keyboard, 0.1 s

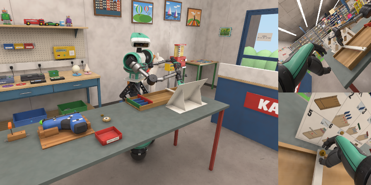R 487 622 1801, -1 100 0, 34 1 -94, 39, tips 15 20 124, 24 74 126, 6 74 125, -10 40 66, -22 39 60. L 498 453 2231, 11 82 -56, -16 57 80, 50, tips 15 -14 124, 24 -79 125, 6 -79 125, -10 -40 66, -21 -39 59. Base. Camera 697, 1 33 94, 100 -2 0

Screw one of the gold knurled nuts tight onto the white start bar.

R> d1 q1 x5 thumb 0 2 0 index 0 -3 0 middle 0 -2 0
